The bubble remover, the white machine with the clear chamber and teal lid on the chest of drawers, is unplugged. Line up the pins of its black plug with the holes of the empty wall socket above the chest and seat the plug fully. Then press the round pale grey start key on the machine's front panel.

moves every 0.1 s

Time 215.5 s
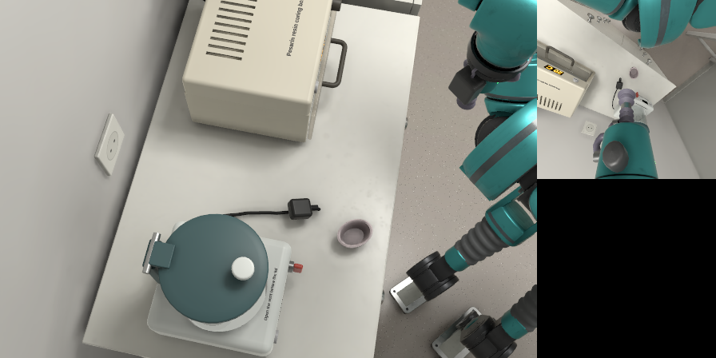C568 R559667342500600500560500420040e584652401

hold
R500500500500508500500e497501501
R500500500500520500500e492503502
R500500500500531500500e490504502
R500500500500539500500e495502501
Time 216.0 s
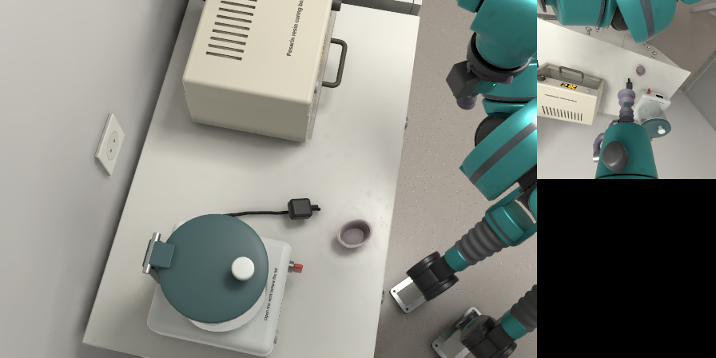C568 R559667342500600500528500404040e581653402

R500500500500543500500e496501501
R500500500500545500500e498501501
R499500500500545500500e502500500
R500500500500545500500e504499499
R501500500500545500500e500500501
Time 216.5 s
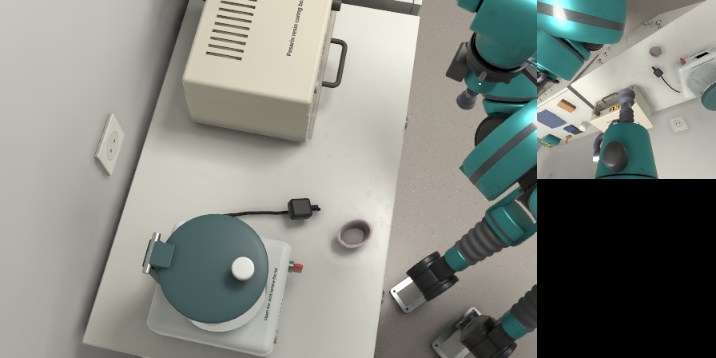C568 R559667342500600501446501416040e581652402

R500500500500545500500e499501501
R499500500500542500500e500500500
R500500500500537500500e500500500
R494506499499530501500e498501501
R485514497499522502500e497502501
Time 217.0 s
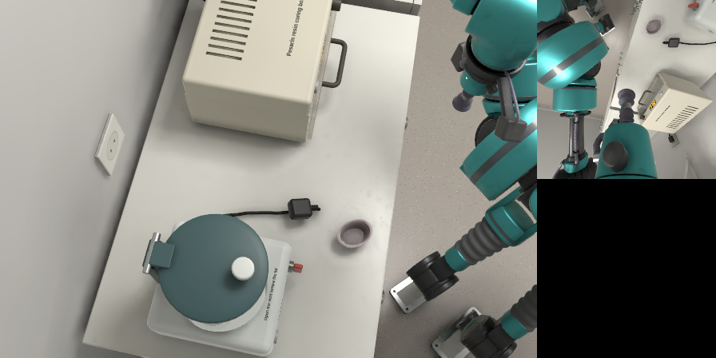C568 R557669342499600500405499469040e580653402

R479521496499518502500e497501501
R477526495499518503500e493503502
R475530495498518504500e484508504
R474533496498518503500e484508503
R473535495498518503500
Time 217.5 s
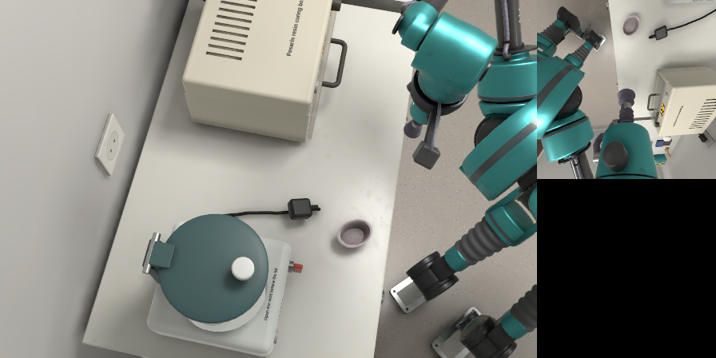C568 R545683340495600498400495500040e575655403

R473537495499518504500
R471539495498518504500
R470541495498518503500
R471541496498518503500
R472540496497518504500
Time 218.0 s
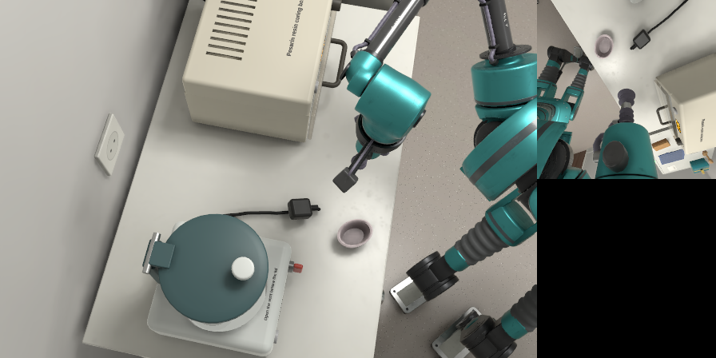C568 R527707336488599498408489538040e566655400

R475537496496518504500
R479533496496518503500
R482529496496518503500
R485526497495517503500
R488523497495517503500
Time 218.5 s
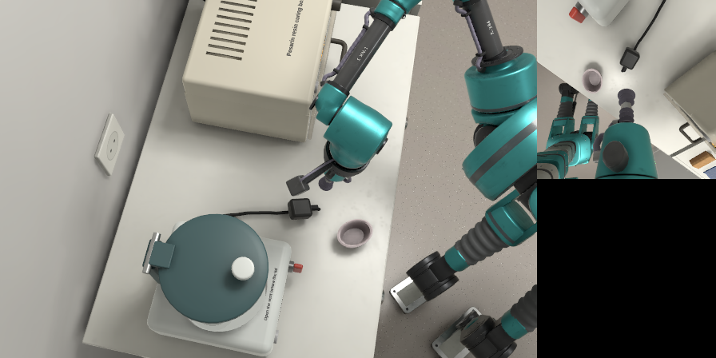C568 R517724334482598495427489568040e558655394

R490520497495518503500
R491518498495518503500
R493517498495518502500e490504497
R494516498495516502500e489505497
R494515498496514502500e491500493
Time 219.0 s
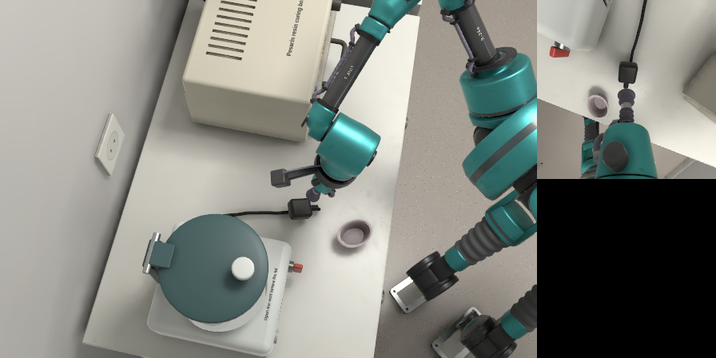C568 R513733333476597494451494587040e552655391

R495514498497511501500
R496514499
R497511500
R499506499500501500500
hold
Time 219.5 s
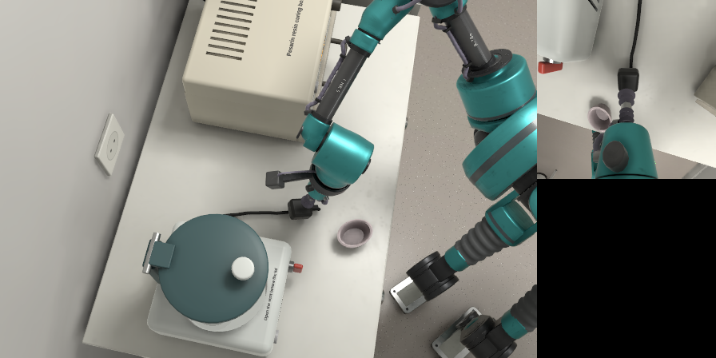C568 R511740332475597494461496592040e548656387

R500500500
hold
hold
R500501500500499500460
R498506501
R496511502
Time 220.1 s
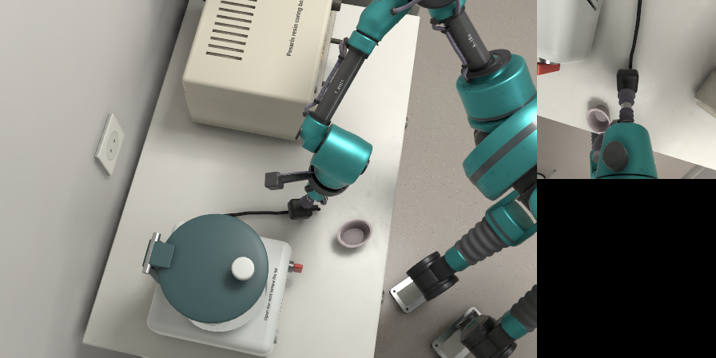C568 R511741332475597494460496591000e547656387

R496514501501501500500
R497514500
R497511499
R498508500
R499504500
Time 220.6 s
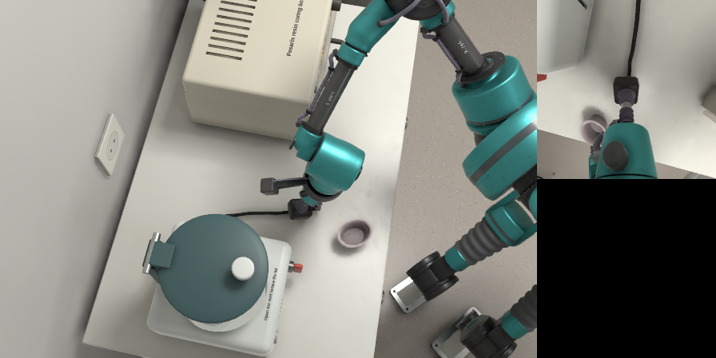C568 R509747332474597495461495592000e543658384

hold
hold
R500496500
R499489500
R496480501
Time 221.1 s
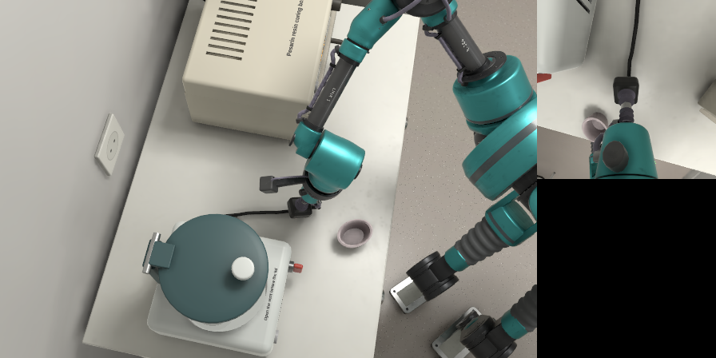C568 R509744332475597495461495592000e544657385

R494474502
R493477502
R493482502
R496490501
hold
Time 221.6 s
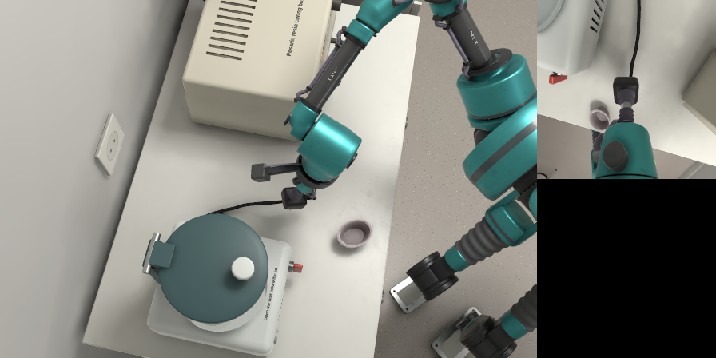C568 R506734333475597495461495592000e549657389

hold
R493497501500501503500
R487494502500502506500
R481494503500504510500e500497496
R476496503501506514500e497497494
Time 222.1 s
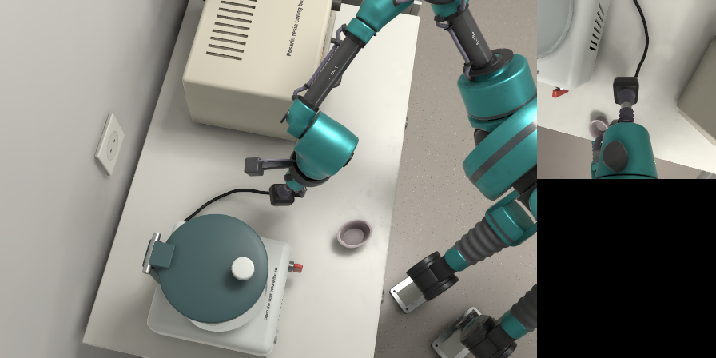C568 R499732334464593496466491594000e549656388

R473496504501506516500e496497492
R472496504501506517500e494500493
R472497504502506517500e491502493
R472497505502506517500e489505494
R472497505501506518500e490503492
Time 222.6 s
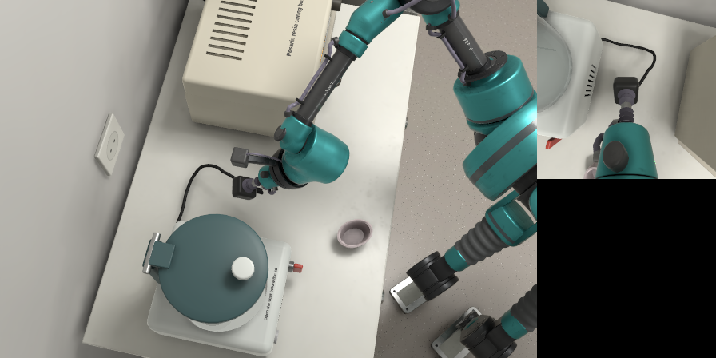C568 R484730336436577504482480596000e545656384

R474497506501506518500
R475497506502505518500
R475496505502505518500
R476497506501505518500
R477497506501504518500
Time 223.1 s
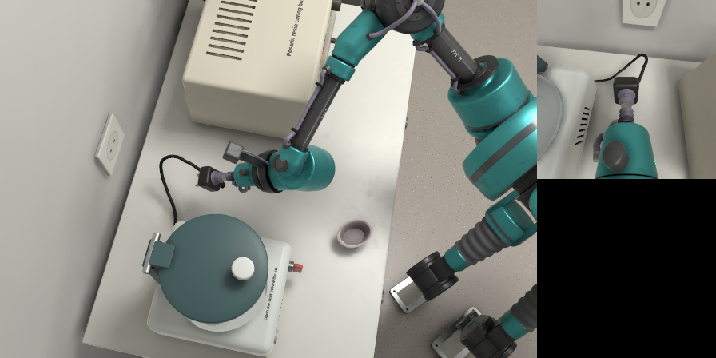C568 R470729339415552512499475597000e539659378

R476496507502504518500
R476496507502504518500
R476496508502503518500e487512491
R475495509502503518500
R474494510502502518500
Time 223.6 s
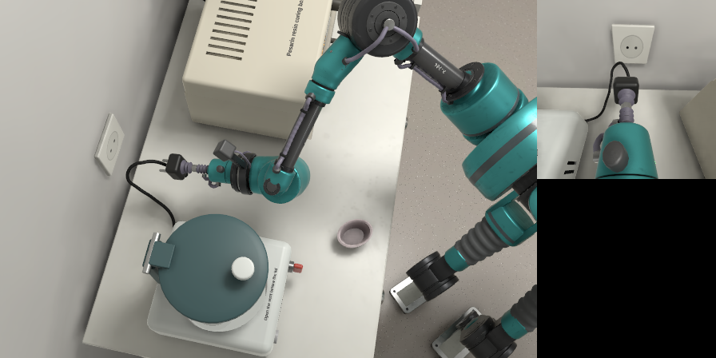C568 R456726343404520519514475596000e531666374

R473495511502501517500
R473496511502500515500e488508483
R474497511501500511500e489496464
R479498507501499506500e492495468
R486498504e496500485
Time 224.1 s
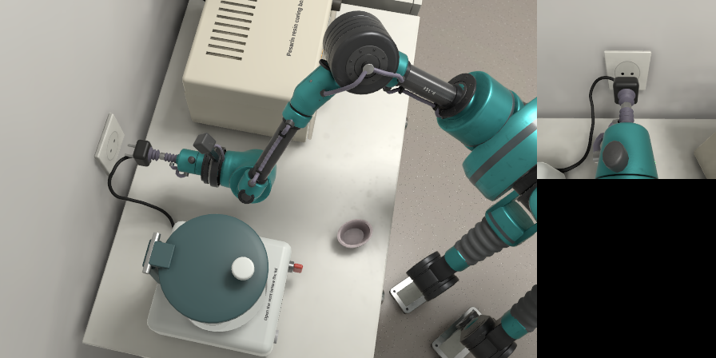C568 R442725348402500519518476595000e525669363

R492499503
hold
R499500500
hold
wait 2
R497499501500501500500
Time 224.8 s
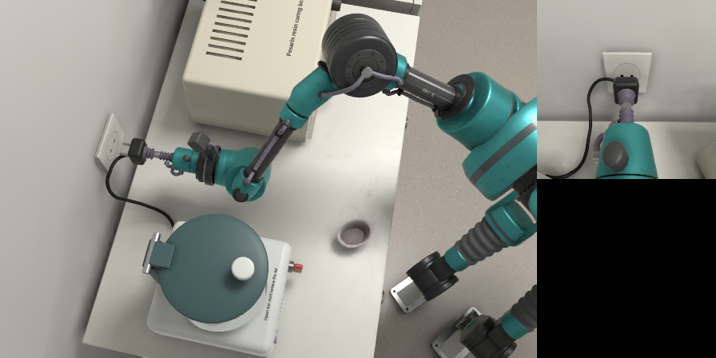C568 R441725349402500519519476595000e525669362

R493499502
R492499502500501501500
R492500502
R493500502
R494499502
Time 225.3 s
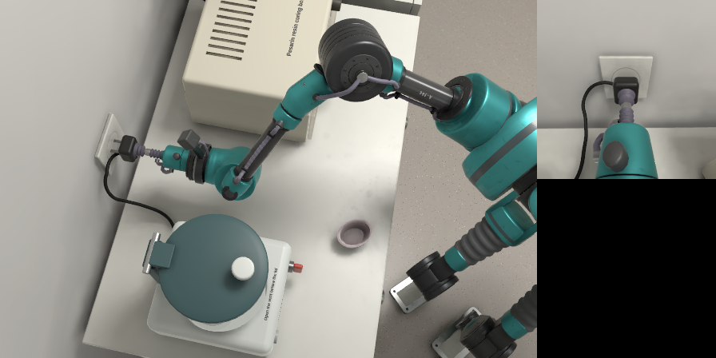C568 R437724350402499520520476595000e524671361

R495500501
R495500501
hold
hold
R501500500
R506500499
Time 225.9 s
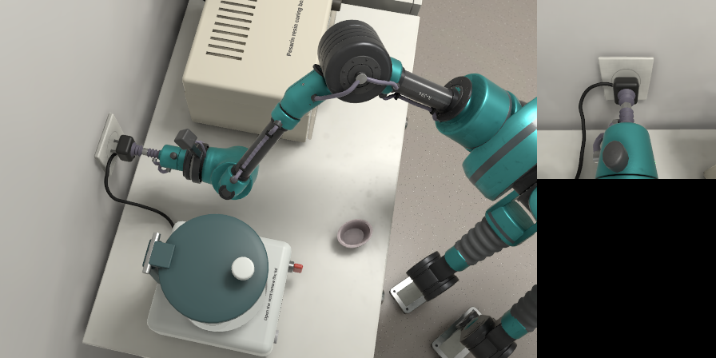C568 R436724350402499520520476595000e523672361

R509500498
R509499499
R505498502500501499500
R502496505500501497500
R502493509500502494500e507492511
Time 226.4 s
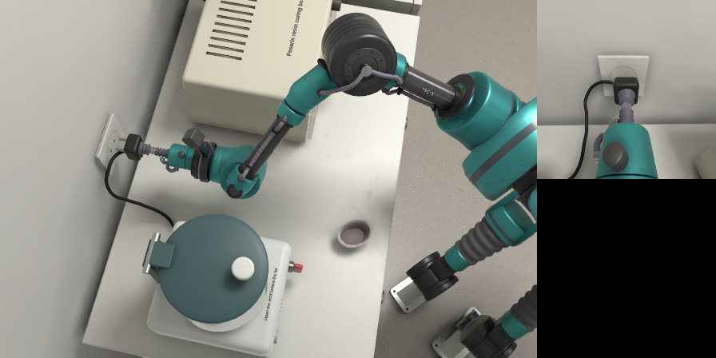C568 R439724351402501521520475595000e525669363

R502490513501503492500e510491517
R502487517501504491500e512488516
R503485520501505490500e514488517
R504484522501506488500e515489518
R504484524500508486500e515487513
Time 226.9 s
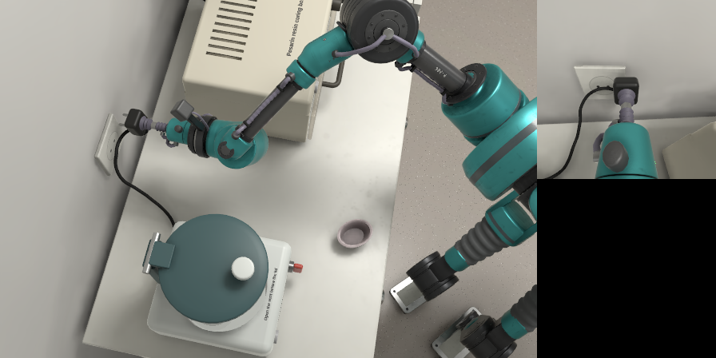C568 R441718359406517528522470593000e532663372

R504485524498509485500e513490511
R503488523497509485500e510496513
R502495521495510486500e505502511
R501501517492510488500e500505508
R500509510490509489500
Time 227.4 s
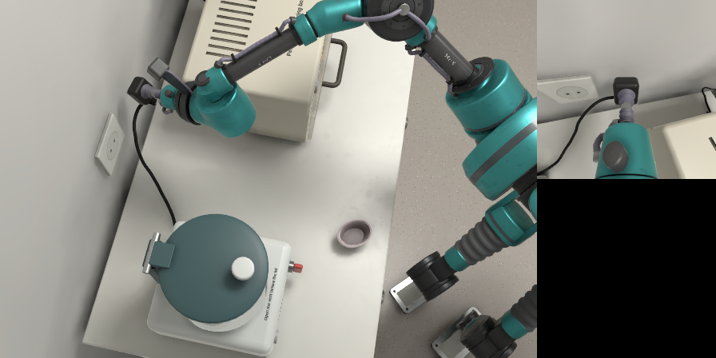C568 R442712372422546542530470590000e536662379

R499517506488509491500
R498524502486508493500
R497528498485508494500
R497531494484507496500
R497533491483506498500
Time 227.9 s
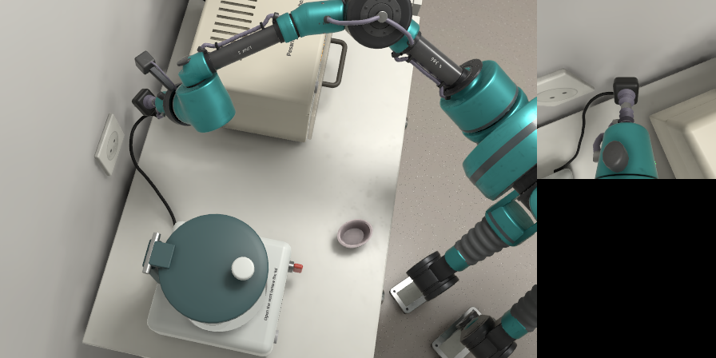C568 R441724373435565539540486590000e531671380

R497530487485505503500
R497525483488503507500
R499508482495501511500
R501492485503500515500
R501482488508498516500
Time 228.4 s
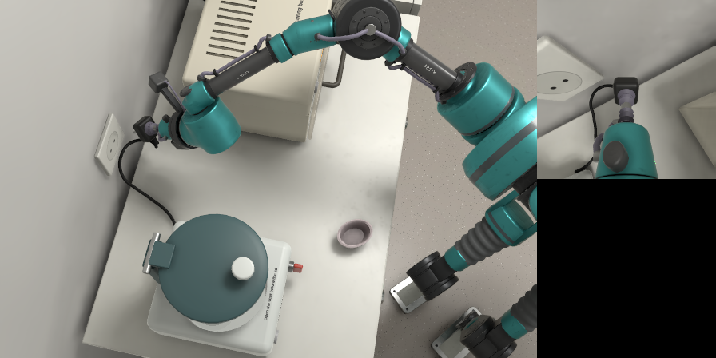C568 R440734364427561530545509589000e529672377

R501481490510498515500
R500481492511498514500
R500483491511497514500e500494491
R499486491512496514500e499501498
R498488490512495513500
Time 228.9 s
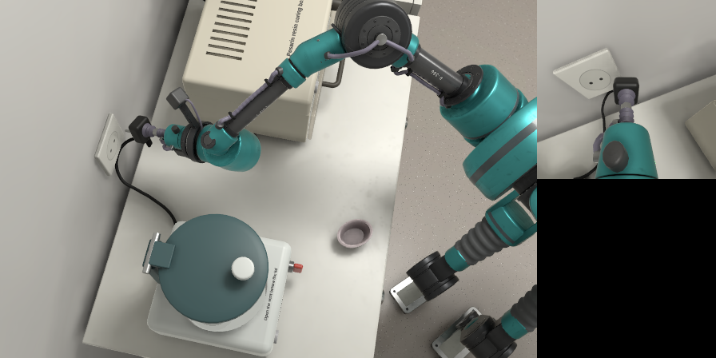C568 R441725359412533535537502593000e529666371

R498492488513494512500
R498496488513493511500
R496500488513492510500
R496503487514492509500
R497505487512492507500
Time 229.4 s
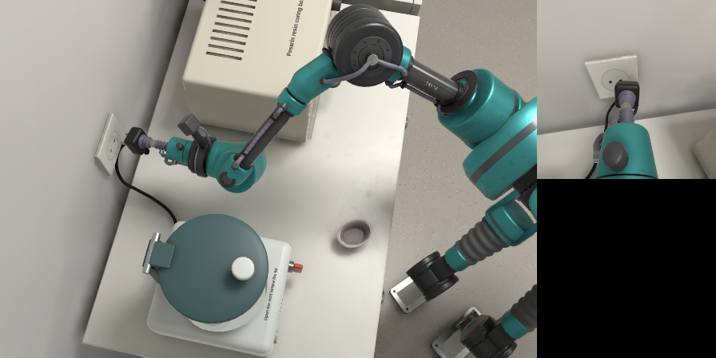C568 R439723352404507527526484595000e526668364

R497505490510493505500
R497503495506495503500
R498501498503498502500
hold
hold
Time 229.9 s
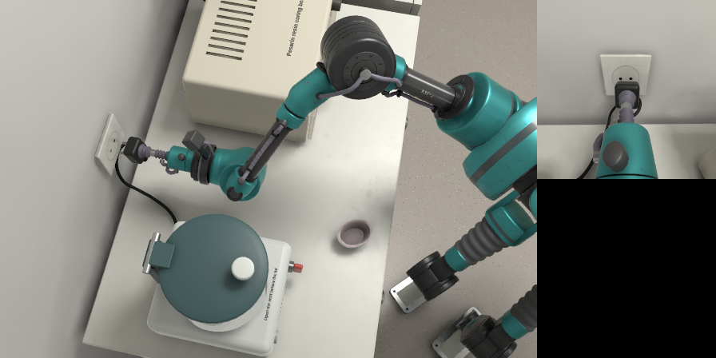C568 R439724349402500521520476595000e524670361

R499497501498499494500
R500493502496499486500e512488520
R502489502495499483500e516487526
R502486501495498483500e516488523
R500481500496497483500e516486516
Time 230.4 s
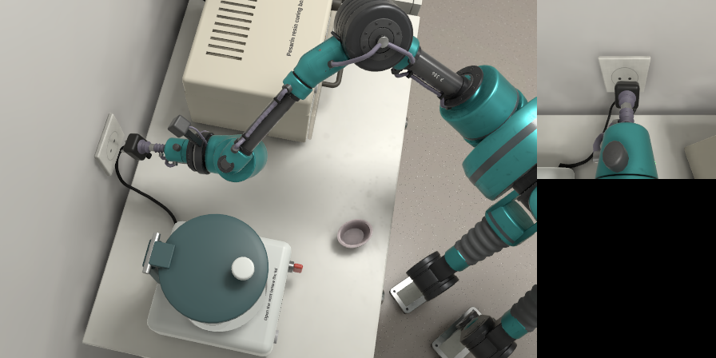C568 R440720350405524519513477596000e530665370

R499475498498496483500e515485510
R498469496499496483500e512489509
R495464495501496484500e508496510
R492461493502495484500
R492464492501495485500
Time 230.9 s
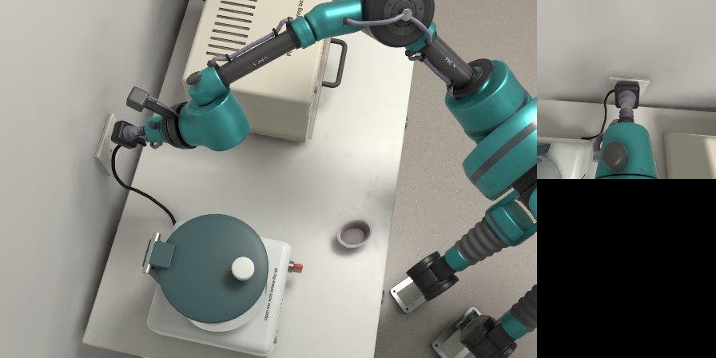C568 R437703348416553513499475597000e535661375

R495483492495497492500
R498506494491500500500
R500524497490503507500
R502535500490505512500
R503539501491506514500e497500494
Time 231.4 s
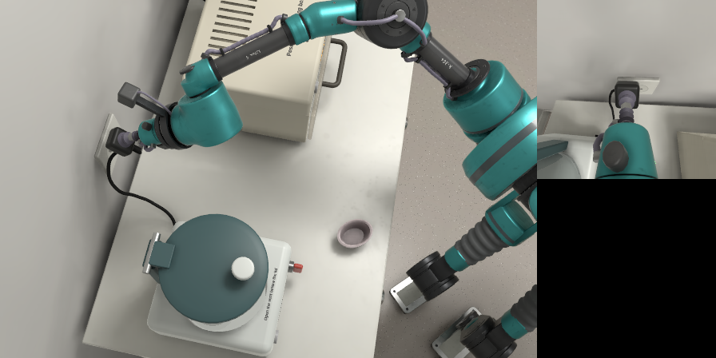C568 R436707346415553507501489599000e534662375

R503540502492506514500e492509497
R502538502494507514500
R502533502496507515500
R502525502500507516500
R502517503505506516500
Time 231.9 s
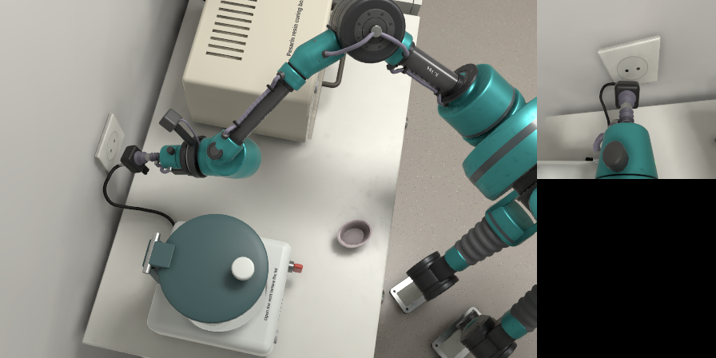C568 R438726347405529514514500599000e528672374

R502508503509504514500
R502500503512502511500
R501494504514501509500e496498487
R501492505514500508500e497491480
R501492503511500506500e498489477
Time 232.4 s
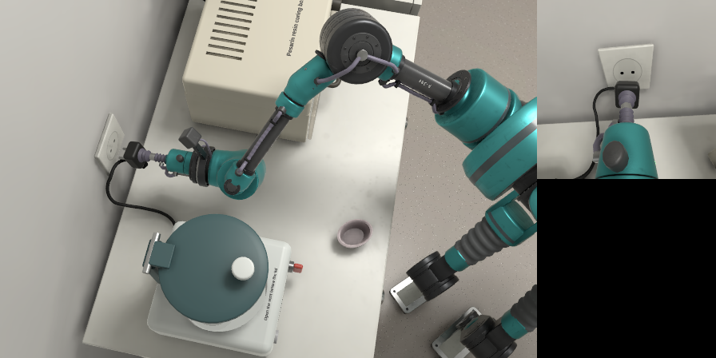C568 R439726349402505520519482597000e524673367

R500493502508500504500e499491480
Re499495488
hold
R500500501
hold
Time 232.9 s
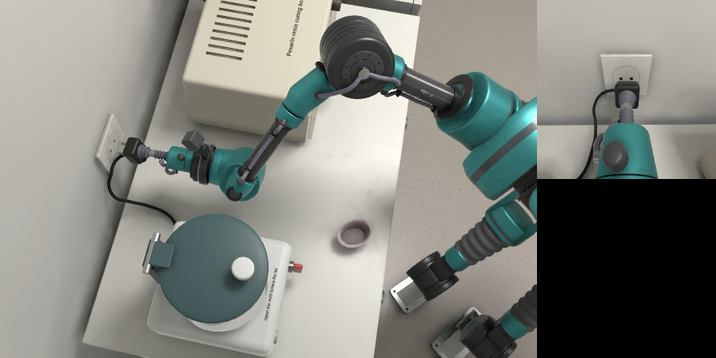C568 R439725349402500520520476595000e524670362

R500499500500500501500
R499497499501500504500e498499487
R498494498502500506500e497497475
R498493497502500506500e498498480
R497495499501500505500e498501490
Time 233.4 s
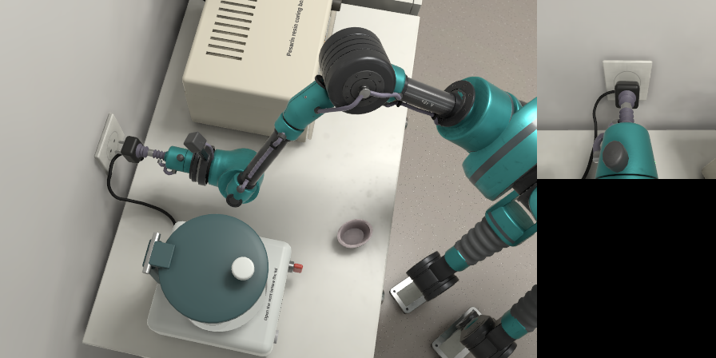C568 R438723349402494520521476595000e524669355

R495498501e498503495
R494499501
R494500501
R494500501
R494501501
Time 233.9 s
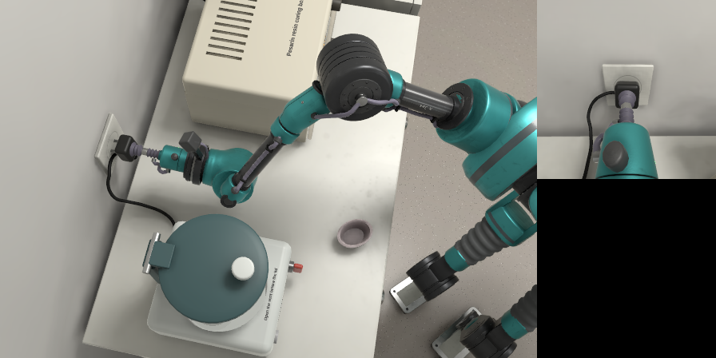C568 R436722349402491520522476595000e523671354

R494500501
R494500501
hold
hold
R495500502499500501530
R495500502499500500500
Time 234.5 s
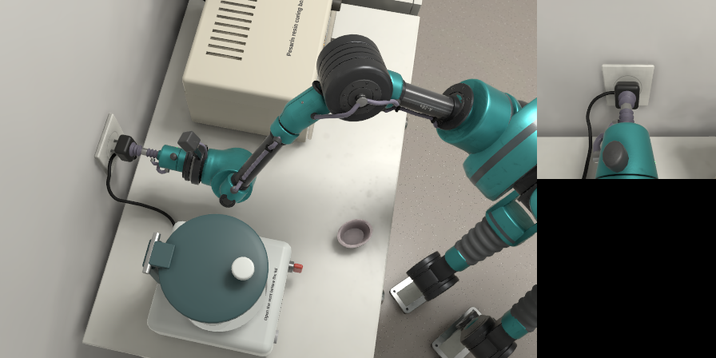C568 R435722349402491520521476595000e523671354

R495501502499500499500
R495502502499500498500e499502505
R498503502499500497500e500501508
R499502502499500496500e501501510
R499503501499500496500e501501510
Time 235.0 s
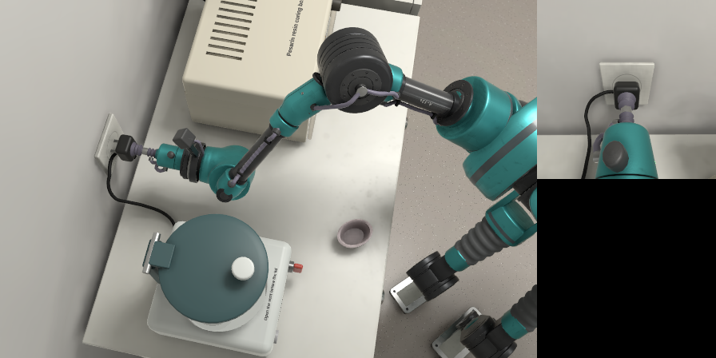C568 R435723350402497520520476595040e523671357

R499503501499500497500e501501509
Re500503509
R498502501500500499500
R498501501
hold
hold
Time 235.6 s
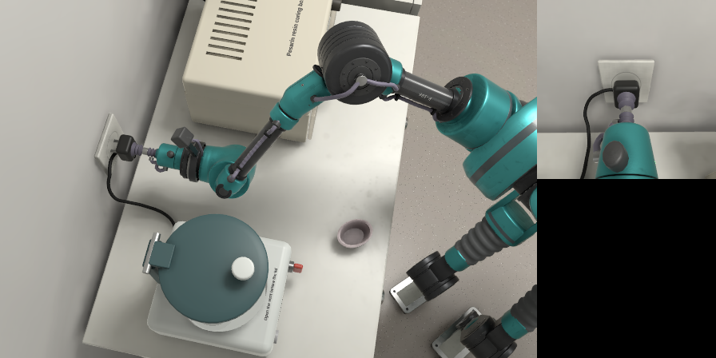C568 R434724350402499520520476595040e523672360

R497501501
R495501501
R494501501
R494501501
R494501502
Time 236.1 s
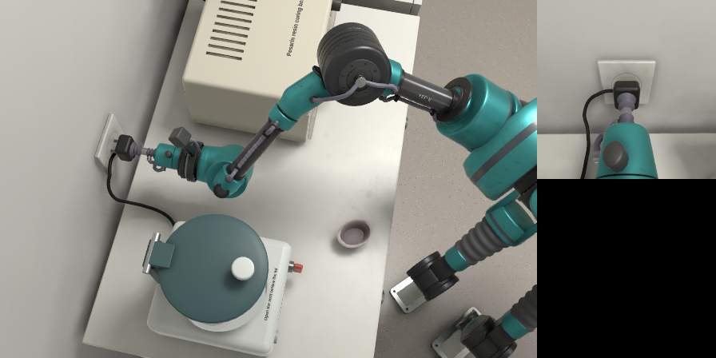C568 R433724350402499520520476595040e523672360

hold
hold
hold
R500501500
R503501499
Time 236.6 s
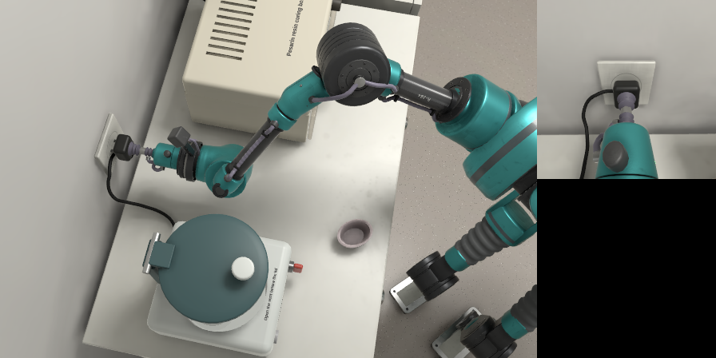C568 R433724350402499520520476595040e523672360

R507500497
R509498495500499499500
R507496490500498499500
R504496486500498498500e502498505
R499496484500498498500e501502507
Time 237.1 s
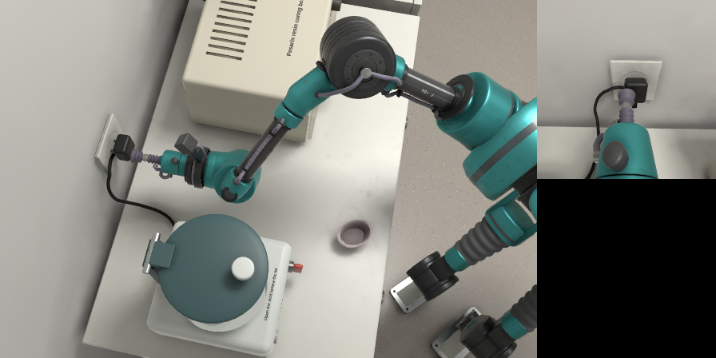C568 R437722345402502518517476596040e524670362

R495496485499498499500
R490496489500498499500
R486496494
R484498501
R484500504
